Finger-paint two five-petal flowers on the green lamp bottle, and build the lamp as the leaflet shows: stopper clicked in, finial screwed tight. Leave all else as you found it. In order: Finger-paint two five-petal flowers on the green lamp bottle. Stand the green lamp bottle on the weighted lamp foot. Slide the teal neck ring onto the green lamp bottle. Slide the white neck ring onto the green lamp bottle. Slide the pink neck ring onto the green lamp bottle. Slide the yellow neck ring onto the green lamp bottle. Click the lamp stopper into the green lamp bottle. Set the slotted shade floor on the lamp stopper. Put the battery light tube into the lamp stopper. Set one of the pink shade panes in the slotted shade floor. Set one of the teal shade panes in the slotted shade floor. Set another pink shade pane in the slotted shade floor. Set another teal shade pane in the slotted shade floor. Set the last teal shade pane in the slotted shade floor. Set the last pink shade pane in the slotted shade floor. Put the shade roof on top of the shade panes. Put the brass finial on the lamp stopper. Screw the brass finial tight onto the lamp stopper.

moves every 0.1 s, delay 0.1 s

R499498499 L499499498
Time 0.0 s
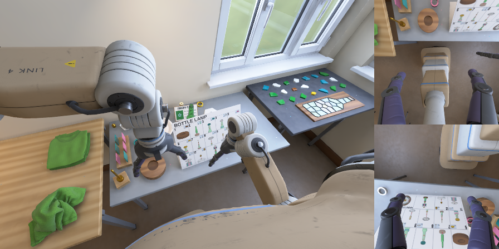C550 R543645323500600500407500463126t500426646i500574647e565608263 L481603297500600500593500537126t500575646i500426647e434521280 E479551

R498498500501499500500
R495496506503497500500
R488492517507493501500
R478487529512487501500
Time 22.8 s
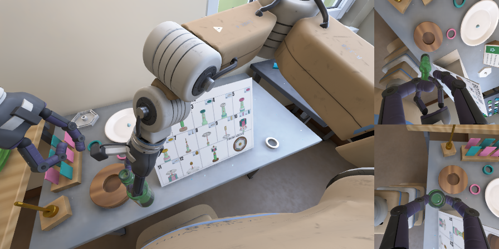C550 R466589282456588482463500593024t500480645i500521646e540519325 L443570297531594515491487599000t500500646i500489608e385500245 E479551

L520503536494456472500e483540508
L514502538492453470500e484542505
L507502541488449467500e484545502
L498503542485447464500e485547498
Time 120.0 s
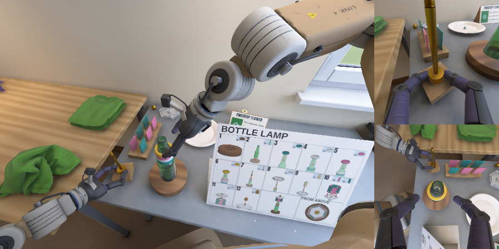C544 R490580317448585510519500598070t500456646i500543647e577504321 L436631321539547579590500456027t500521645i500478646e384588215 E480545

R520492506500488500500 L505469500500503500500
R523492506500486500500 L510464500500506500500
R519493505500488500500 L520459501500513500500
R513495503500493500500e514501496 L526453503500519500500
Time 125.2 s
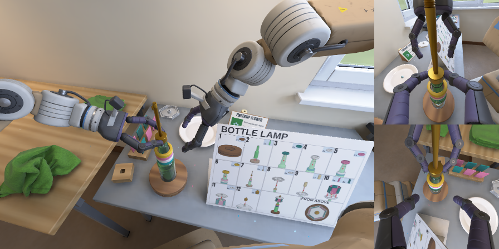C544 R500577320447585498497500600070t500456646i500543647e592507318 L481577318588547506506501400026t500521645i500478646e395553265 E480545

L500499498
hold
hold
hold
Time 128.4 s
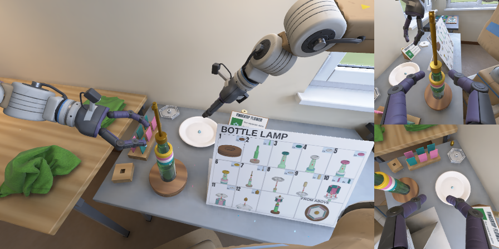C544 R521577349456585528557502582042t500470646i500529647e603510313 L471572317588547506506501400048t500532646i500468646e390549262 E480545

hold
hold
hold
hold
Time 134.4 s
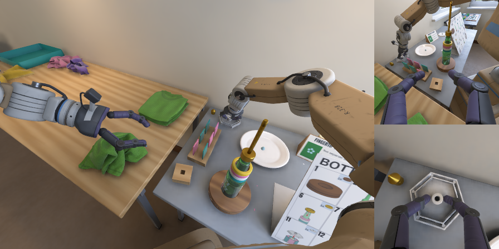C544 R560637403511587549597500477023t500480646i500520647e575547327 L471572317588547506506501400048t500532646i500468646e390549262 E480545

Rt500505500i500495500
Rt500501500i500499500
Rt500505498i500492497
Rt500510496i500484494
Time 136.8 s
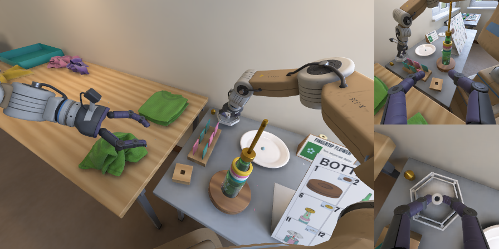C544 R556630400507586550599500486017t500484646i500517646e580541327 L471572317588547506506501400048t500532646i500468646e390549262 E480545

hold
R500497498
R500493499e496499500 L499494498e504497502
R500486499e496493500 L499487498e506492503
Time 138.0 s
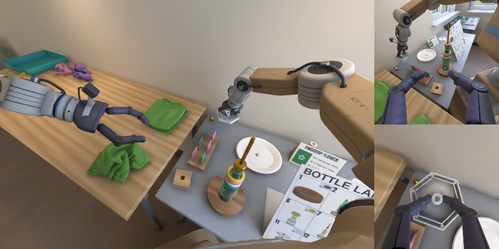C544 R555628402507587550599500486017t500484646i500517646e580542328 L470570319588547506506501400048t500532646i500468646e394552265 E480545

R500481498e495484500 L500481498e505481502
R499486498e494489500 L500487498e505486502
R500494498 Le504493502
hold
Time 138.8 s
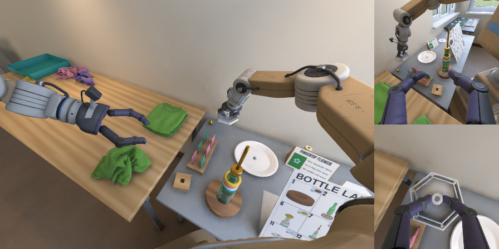C544 R555630403507587550599500486017t500484646i500517646e579544328 L470572319588547506506501400048t500532646i500468646e395554266 E480545

L499498498 B493494500
B483485500
B473477500
B464470500
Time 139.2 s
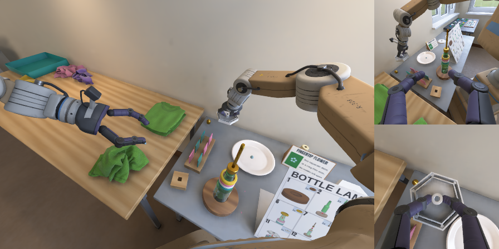C544 R556629402508587550599500486017t500484646i500517646e581543327 L471572319588546506506501400048t500532646i500468646e396554265 E480545

B459465500
B457463500
B456462500
B458464500
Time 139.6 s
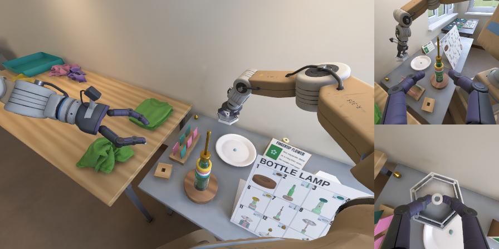C544 R555630403507586550599500485017t500484646i500517646e577543329 L470572319588547506506501400048t500532646i500468646e392554267 E480545

B464469500
B472475500
B481484500
B491493500
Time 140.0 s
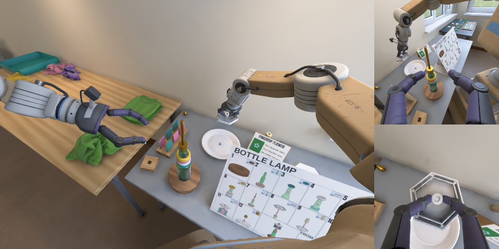C544 R554630403507587550599500486017t500484646i500517646e577544329 L469572320588547506506501400048t500532646i500468646e393553266 E480545

hold
hold
hold
hold
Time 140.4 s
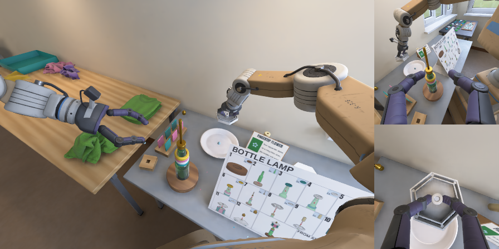C544 R555630403507587550599500486017t500484646i500517646e579544328 L470572319588547506506501400048t500532646i500468646e395554266 E480545

hold
hold
hold
R494489492500498500500
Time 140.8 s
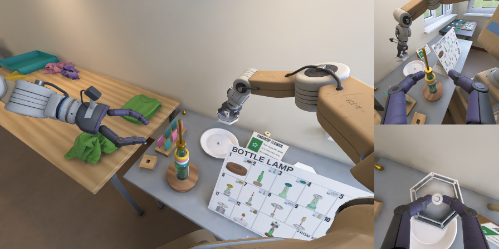C544 R555630403507586550599500486017t500484646i500517646e579543328 L470572319588547506506501400048t500532646i500468646e395554266 E480545

R489479484500496500500
R483468476500493500500
R479461471500490500500
R476456467500486500500
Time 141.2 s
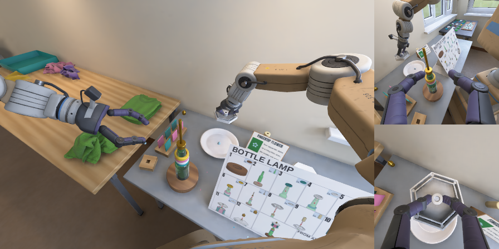C544 R548618394502586551600500496017t500484646i500517646e586535327 L470572319588547506506501400048t500532646i500468646e395554266 E480545

R474454465499484500500
R472452464499481499500
R472453464499479499500
R471454464499477500500
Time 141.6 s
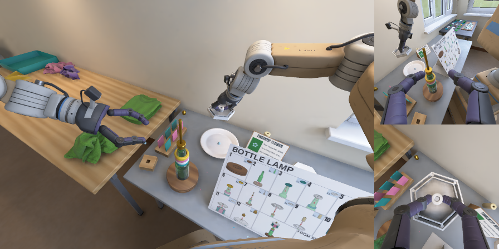C544 R538601381491586550598500519017t500484646i500517646e591527325 L470572319588547506506501400048t500532646i500468646e395554266 E480545

R471454463499475500500
R471454462499473500500
R471456462499472499500
R471457463499472499500e498479494
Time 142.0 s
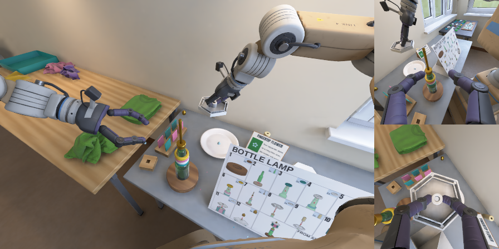C544 R526582366473586543584500554017t500484646i500517646e595518321 L470572319588547506506501400048t500532646i500468646e395554266 E480545

R469456462499471500500e496477493
R468456461499470500500
R467461460499472500500
R464467458499473500500
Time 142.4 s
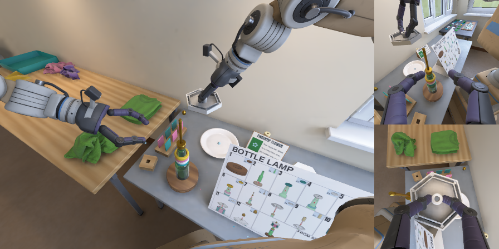C544 R511562347457586526551499586017t500484646i500517646e593507318 L470572319588547506506501400048t500532646i500468646e395553266 E480545

R464477459499475500500
R469494466499481500500
R475509474499487500500
R485517483499492500500
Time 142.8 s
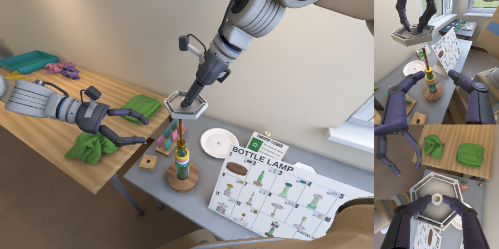C544 R499558334452587514527499596017t500484646i500517646e587504318 L470572320588547506506501400048t500532646i500468646e395553266 E480545

R494516492
R499509497
hold
hold
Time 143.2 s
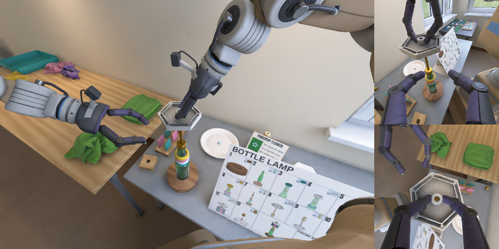C544 R496564331452587511522500597017t500484646i500517646e584506320 L470572319588547506506501400048t500532646i500468646e395554266 E480545

hold
hold
hold
R501499498
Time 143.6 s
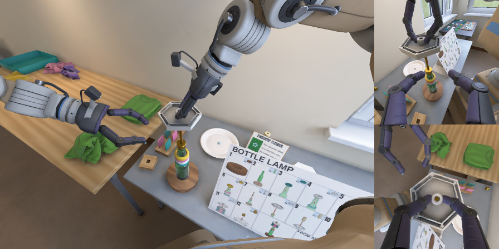C544 R496564331452587511522500597017t500484646i500517646e584507321 L470572319588547506506501400048t500532646i500468646e395554266 E480545

R501500498
hold
hold
hold
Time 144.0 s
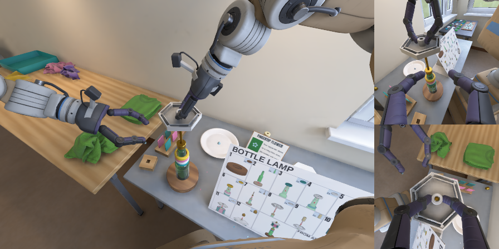C544 R496565331452587511522500597017t500484646i500517646e584507321 L470572319588547506506501400048t500532646i500468646e395554266 E480545

R501504499
R501510498
R500513498
R500514499
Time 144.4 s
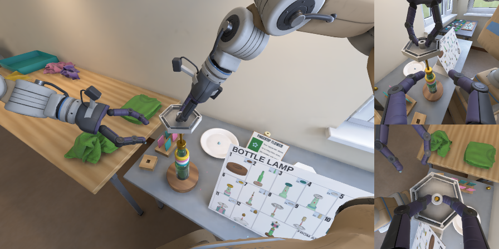C544 R496569331452587511522500597017t500484646i500517646e584509322 L470572319588547506506501400048t500532646i500468646e395553266 E480545

R500521499
R500529498e500515506
R501534498
R501535498
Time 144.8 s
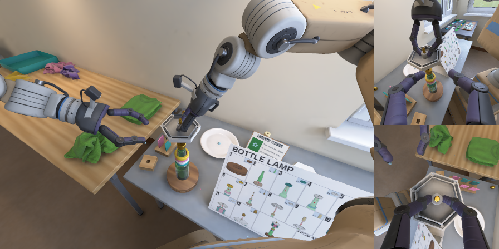C544 R496581331452587511522500597017t500484646i500517646e584515324 L470572319588547506506501400048t500532646i500468646e395553266 E480545

R501532498
R500526499
R500518499
R500512499
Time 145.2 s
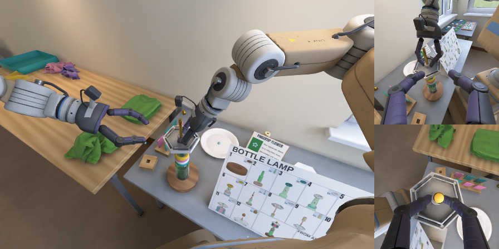C544 R496592331452587511522500598017t500484646i500517646e583521326 L470572319588547506506501400048t500532646i500468646e395553266 E480545

R501505498
hold
R500498499
hold
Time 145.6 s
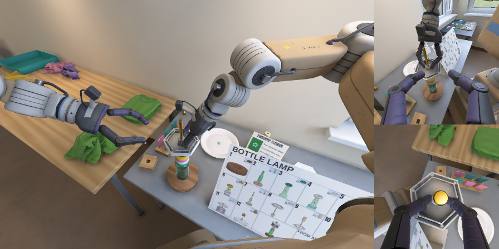C544 R497595331452587511522500597017t500484646i500517646e583524326 L470572319588547506506501400048t500532646i500468646e395553266 E480545

hold
Rt500511496i500485495
Rt500504499i500495499
Rt500499500i500501500
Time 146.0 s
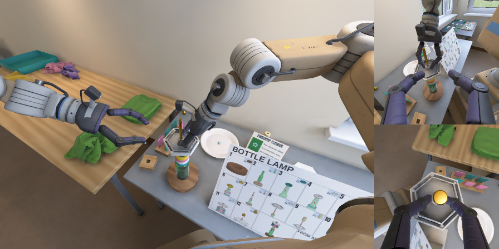C544 R497595331452587511522500597017t500484646i500517646e583524326 L470572319588547506506501400048t500532646i500468646e395553266 E480545

Rt500497500i500503500
Rt500495500i500505500
Rt500490500i500509500
Ri500507500
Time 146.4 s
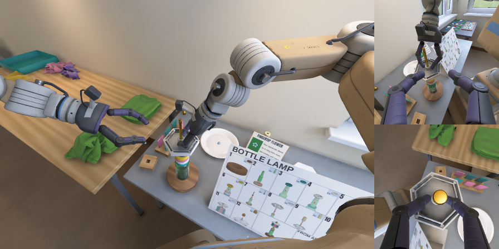C544 R497595331452587511522500597025t500479646i500521647e583524326 L470572319588547506506501400048t500532646i500468646e395553266 E480545

Rt500495500
hold
hold
hold
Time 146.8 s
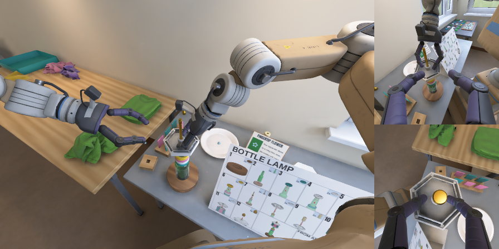C544 R497595331452587511522500597038t500473646i500527647e583524326 L470572319588547506506501400048t500532646i500468646e395553266 E480545

hold
R506489497
R513478496t500494500i500506500
R520472497500502500500t500492500i500508500
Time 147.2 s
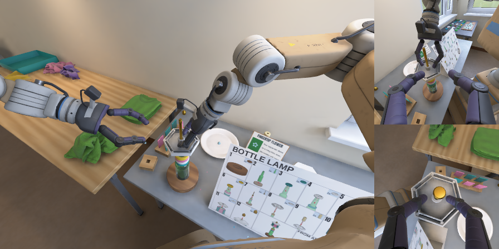C544 R499590330451587511522500597039t500472646i500528647e587521325 L470572319588547506506501400048t500532646i500468646e395553266 E480545

R527474500500505500500
R539484509499511500500
R549498517498518500500e540504482
R554511521497523501500e540512480
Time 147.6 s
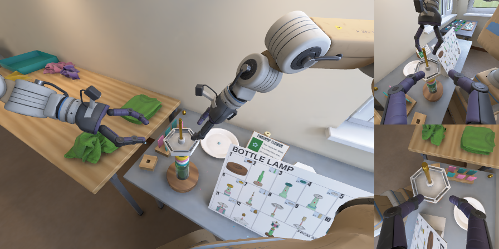C544 R512584333453586516534501594053t500465646i500534647e596519321 L470572319588547506506501400048t500532646i500468646e395553266 E480545

R553520522497525500500e535518482
R551525523498526499500e527519484
R550527524498528499500e524516484
R549527524498529499500
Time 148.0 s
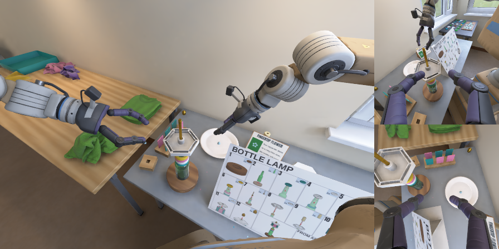C544 R535593344461587529566505575053t500465646i500535647e612526312 L470572320588547506506501400048t500532646i500468646e395554266 E480545

R548527524498529499500
R548527524498530499500
R548527525498530498500
R548527525498529498500
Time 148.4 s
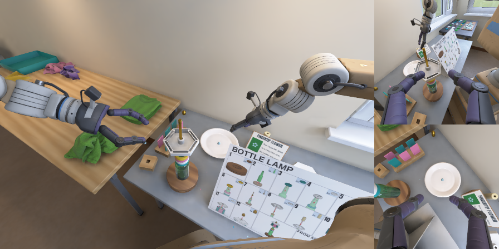C544 R559607357479589540594507535053t500465646i500535647e620533306 L470572320588547506506501400048t500532646i500468646e394554266 E480545

R549527526499529497500
R547526526500527497500
R548527528500527497500
R548526528500525498500
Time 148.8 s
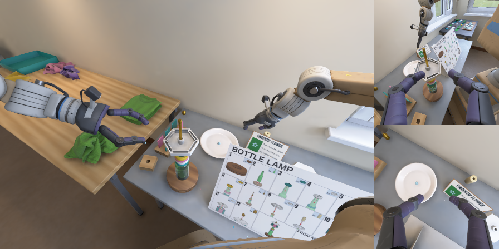C544 R578618368497591542600504499053t500465646i500535647e621536306 L470572320588547506506501400048t500532646i500468646e394554266 E480545

R547525528500523498500e487507513
R546525528500520498500e483508516
R546524528501518498500e481510517
R542525525501515498500e478515518
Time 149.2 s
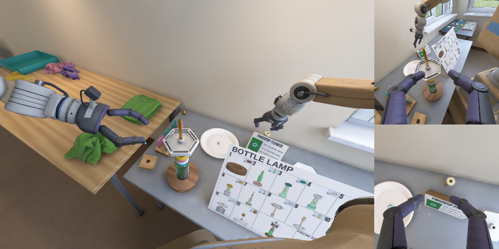C544 R602632381514591538593501463053t500465646i500535647e614541312 L470572319588547506506501400048t500532646i500468646e394554266 E480545

R534523521501512498500
R519521512
R507518505
R500510501
